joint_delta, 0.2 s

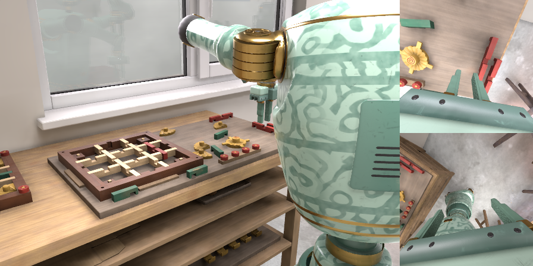R joints 123 46 -77 129 -105 127 -137, 346 -168 303, 0 -1 -100, 0 -100 1, 110. L joints 113 34 -115 107 118 -83 -46, 482 150 81, -1 1 -100, 64 -77 -1, 26. Torso joints 249. Base. Camera -698 349 438, 94 2 -33, 2 -100 -1

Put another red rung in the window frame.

R504499502499503503499500 L486403511400524509491500 T498 B500500500
